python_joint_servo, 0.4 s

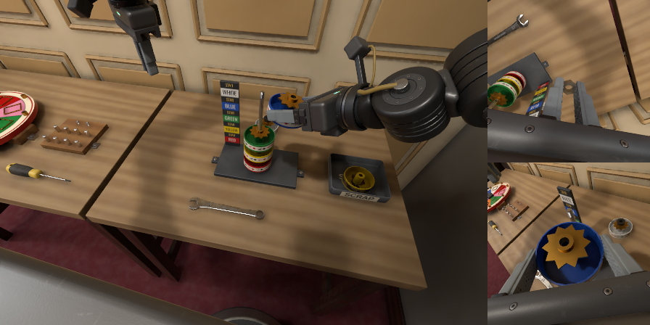R joints 92 28 -74 126 -55 -27 -49, 511 27 286, 47 73 -50, 80 -59 -12, 83. L joints 141 30 -136 90 -75 42 101, 538 344 317, 0 1 -100, 59 80 0, 16. Torso joints 696. Base. Head 15 50. Camera 125 20 567, 62 17 -77, 26 -97 0
right.servo_j([1.607, 0.482, -1.284, 2.200, -0.964, -0.468, -0.858])
right.gripper.move(0.083)
left.servo_j([2.453, 0.524, -2.381, 1.572, -1.312, 0.729, 1.765])
left.gripper.move(0.016)
torso.move(0.696)
base.move(0.000, 0.000, 0.000)
head.move(0.261, 0.876)

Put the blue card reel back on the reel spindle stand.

right.servo_j([1.689, 0.300, -1.312, 1.991, -1.032, -0.523, -0.776])
right.gripper.move(0.080)
left.servo_j([2.453, 0.525, -2.381, 1.573, -1.311, 0.729, 1.765])
left.gripper.move(0.000)
